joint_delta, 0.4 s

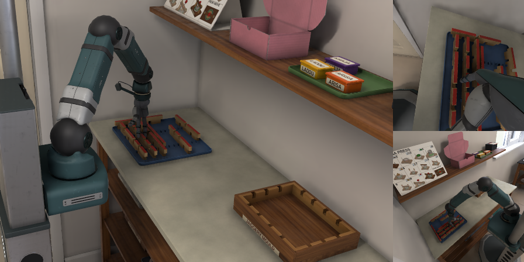R joints -46 35 98 47 -5, 382 347 83, -38 -47 -80, 51 62 -60, 96, tips 15 -36 107, 22 115 120, 4 150 106. Torso joints 616. Base. Camera -215 -1279 908, 42 80 -42, 89 -45 5

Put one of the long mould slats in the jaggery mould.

R500518505476500500t500500500i500501500m500499500 B500500500
